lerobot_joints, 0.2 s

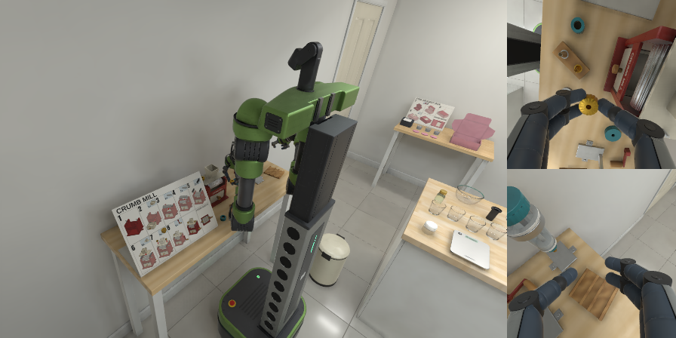R joints 57 -12 141 51 -99 80, 371 -468 197, 49 -41 -77, -64 -77 -1, 36, tips 0 -27 145, 12 26 146, -12 26 146. L joints -48 -4 138 -33 -107 -142, 339 17 164, -2 0 -100, 99 13 -2, 14, tips 0 15 144, 12 -16 145, -12 -17 146. Torso joints 712. Base. Camera -421 886 981, 49 -69 -53, -76 -64 11
{"right_j1.pos": 57.3, "right_j2.pos": -11.8, "right_j3.pos": 141.3, "right_j4.pos": 50.6, "right_j5.pos": -99.0, "right_j6.pos": 80.5, "right_grip.pos": 28, "right_thumb_x.pos": 0.0, "right_thumb_y.pos": -27.3, "right_thumb_z.pos": 145.3, "right_index_x.pos": 11.5, "right_index_y.pos": 25.9, "right_index_z.pos": 146.4, "right_middle_x.pos": -11.5, "right_middle_y.pos": 25.6, "right_middle_z.pos": 146.3, "left_j1.pos": -48.0, "left_j2.pos": -3.6, "left_j3.pos": 137.7, "left_j4.pos": -32.8, "left_j5.pos": -106.6, "left_j6.pos": -142.4, "left_grip.pos": 11, "left_thumb_x.pos": 0.0, "left_thumb_y.pos": 15.2, "left_thumb_z.pos": 143.7, "left_index_x.pos": 11.5, "left_index_y.pos": -15.5, "left_index_z.pos": 145.5, "left_middle_x.pos": -11.5, "left_middle_y.pos": -17.0, "left_middle_z.pos": 146.0, "t1.pos": 712.4, "forward.pos": 0.0, "left.pos": 0.0, "turn_left.pos": 0.0}

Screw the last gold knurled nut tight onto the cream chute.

{"right_j1.pos": 57.3, "right_j2.pos": -11.8, "right_j3.pos": 141.3, "right_j4.pos": 50.6, "right_j5.pos": -99.0, "right_j6.pos": 80.5, "right_grip.pos": 28, "right_thumb_x.pos": 0.0, "right_thumb_y.pos": -26.5, "right_thumb_z.pos": 144.7, "right_index_x.pos": 11.5, "right_index_y.pos": 25.5, "right_index_z.pos": 145.7, "right_middle_x.pos": -11.5, "right_middle_y.pos": 25.7, "right_middle_z.pos": 146.3, "left_j1.pos": -46.6, "left_j2.pos": 4.0, "left_j3.pos": 133.9, "left_j4.pos": -31.7, "left_j5.pos": -109.3, "left_j6.pos": -144.0, "left_grip.pos": 0, "left_thumb_x.pos": 0.0, "left_thumb_y.pos": 6.8, "left_thumb_z.pos": 140.4, "left_index_x.pos": 11.5, "left_index_y.pos": -9.2, "left_index_z.pos": 143.3, "left_middle_x.pos": -11.5, "left_middle_y.pos": -7.9, "left_middle_z.pos": 143.1, "t1.pos": 712.4, "forward.pos": 0.0, "left.pos": 0.0, "turn_left.pos": 0.0}
